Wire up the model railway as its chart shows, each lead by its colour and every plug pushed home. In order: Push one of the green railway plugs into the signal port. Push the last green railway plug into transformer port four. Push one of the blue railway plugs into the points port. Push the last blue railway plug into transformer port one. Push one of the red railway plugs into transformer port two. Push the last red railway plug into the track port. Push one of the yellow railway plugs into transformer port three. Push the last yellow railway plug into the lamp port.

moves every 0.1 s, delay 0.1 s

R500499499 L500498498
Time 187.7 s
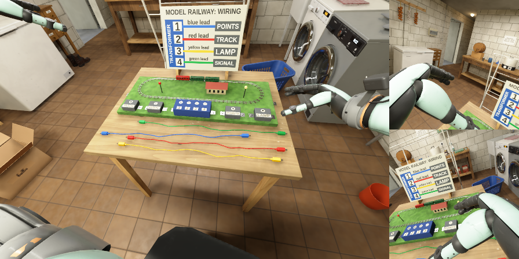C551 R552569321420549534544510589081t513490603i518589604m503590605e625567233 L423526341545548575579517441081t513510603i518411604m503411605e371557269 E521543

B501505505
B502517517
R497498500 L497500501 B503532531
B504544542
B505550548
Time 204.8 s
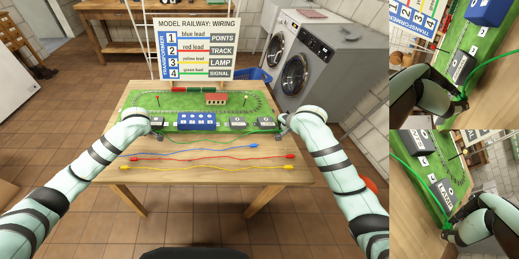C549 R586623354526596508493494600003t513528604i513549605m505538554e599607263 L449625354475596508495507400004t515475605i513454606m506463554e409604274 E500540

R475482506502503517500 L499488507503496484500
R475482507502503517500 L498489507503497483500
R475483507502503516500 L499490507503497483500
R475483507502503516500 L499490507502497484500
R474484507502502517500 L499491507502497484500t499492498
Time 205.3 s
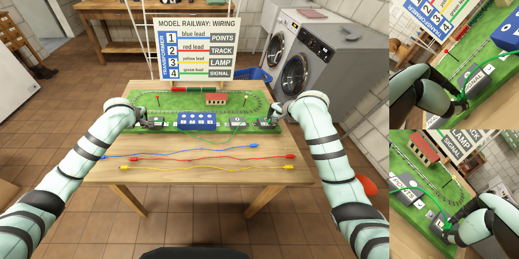C549 R571614358495599510501490599003t513528604i513549605m505538554e592608269 L450619358505599512505512401004t515474605i513453606m506463554e407605273 E500540

R474485507502502517500 L499491507503496483500
R473487507502503517500t501507498m500500501 L499492507503496483500
R471488508502503517500i501495498 L500493508503497484500
R469491508502503516500i501494498 L500495508503497484500
R467494508502503516500t501508498i501492498 L501497508502496484500
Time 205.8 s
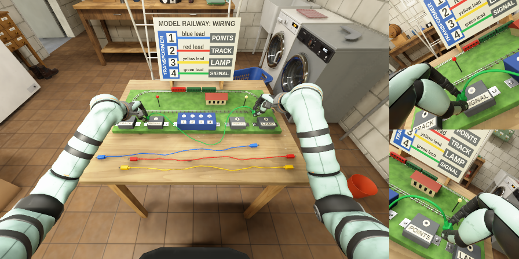C549 R555607363464592514510489599003t513528604i513550605m505538554e584609273 L450615363535592518515513402004t514474605i513453606m506463554e407606270 E500540

R465496509502502517500t501510497i501491497m500500499 L502498509503496483500
R465499509502502517500t502511497i502490497 L502499510503497483500
R464500509502503517500t502512496i502488496 L503500509503497484500t501491497i502509497
R465502509502503516500t502513495i502487495m500500499 L503501508503496484500t501493498i501507498
R467504508502503515500 L503502508502497485500
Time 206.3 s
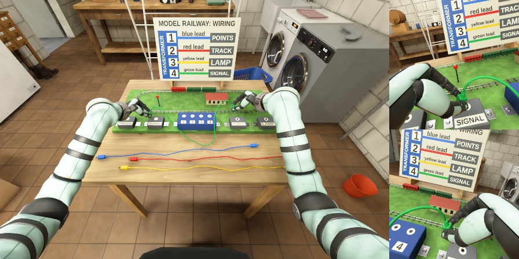C549 R537606368440578518518490598002t513529604i514549605m505538554e574611274 L452615368558578524525511404003t514474604i514453606m506463554e410609269 E500540

R471507506502503514500e486504498 L503504507502497487500
R477511505502502512500t502513496e496503497 L502506506502497488500
R483513504501502510500e501502498 L502507504502498490500
R487514503501502509500e503501498 L502508503502498492500
R490512501501501507500t502511496i502490496e501501498 L502507502501498494500
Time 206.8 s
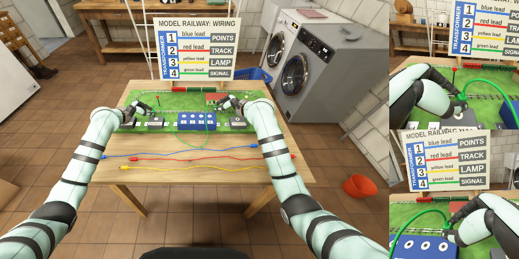C549 R521611373424561523524493597002t513529604i513549605m505538553e568613273 L454618373574560529532507405003t514474604i513453606m506463554e414612267 E500540

R493509500501500504500t502513496i502488496 L501504500501499495500
R497505500501500502500t501509498i501492498 L500501499
Rt501505499i501495499
Ri501494498m500500501
hold
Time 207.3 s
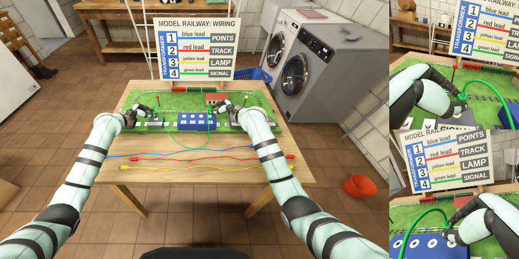C549 R518616374420554525525494597003t513529604i513550606m505538553e568614272 L454621374578554531534506406003t514474604i513453606m506463554e415614266 E500540

Rt501506498
hold
L501498499
L502498499
hold
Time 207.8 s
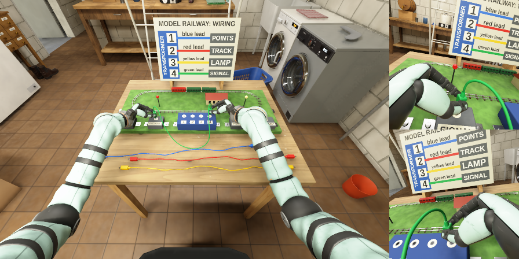C549 R518616374420554525525494597003t513528604i513550605m505538554e568614272 L454621374578554531534506406003t514474604i513453606m506463554e415614266 E500540

hold
hold
R500499499499500500500 L499499500503500500500
R500501499498500500500 L498500501505500500500
R500502499 L499502500t499493498i501508497
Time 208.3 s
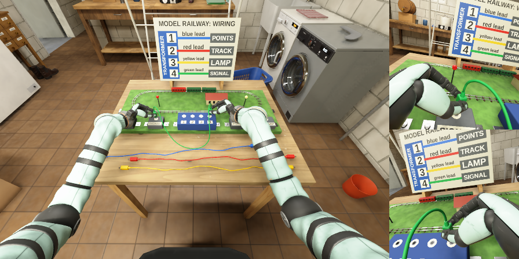C549 R518616374420555524525495597003t513528604i513550605m505538554e568614272 L454621374578553533534510406003t514474604i513453606m506463554e415614266 E500540

R500502499 L500503499
R500502499 L500503499
R500502499 L500502499
L501501498
Lt501491498i501508498
